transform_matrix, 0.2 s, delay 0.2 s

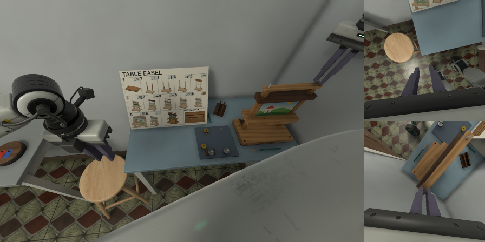R 337 -671 1041, 0 0 -100, 98 21 0, 10. L 401 130 927, 0 0 -100, -38 -92 0, 30. Base. Head -23 53. Camera 139 -29 1351, 56 -24 -80, -39 -92 0
right matrix: -0.213 0.977 -0.001 0.337 0.977 0.213 -0.003 -0.671 -0.003 -0.001 -1.000 1.041; gripper: 0.010
left matrix: 0.924 -0.383 0.000 0.401 -0.383 -0.924 0.002 0.130 -0.001 -0.002 -1.000 0.927; gripper: 0.030
base: 0.000 0.000 0.000
head: -0.400 0.919

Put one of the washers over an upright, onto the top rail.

right matrix: -0.213 0.977 0.001 0.337 0.977 0.213 0.000 -0.671 0.000 0.001 -1.000 1.030; gripper: 0.025
left matrix: 0.924 -0.383 0.000 0.401 -0.383 -0.924 0.002 0.130 0.000 -0.002 -1.000 0.927
